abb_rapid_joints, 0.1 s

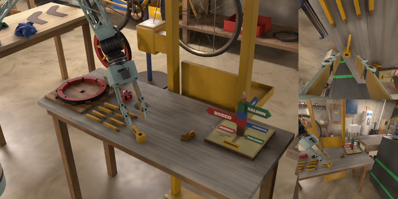R joints 24 45 116 -66 38 149, 593 -456 96, -20 -53 -83, 92 -39 2, 56. Torso joints 145. Base. Camera -330 -1364 970, 64 57 -52, 64 -76 -5
MoveAbsJ [23.8,44.7,115.6,-65.9,38.0,149.4], vmax, fine, tool0;
g_MoveTo 56.0;
Set_torso [145.2];
Set_base [0.0,0.0,0.0];

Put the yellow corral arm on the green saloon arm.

MoveAbsJ [24.3,46.0,114.9,-64.1,38.7,148.0], vmax, fine, tool0;
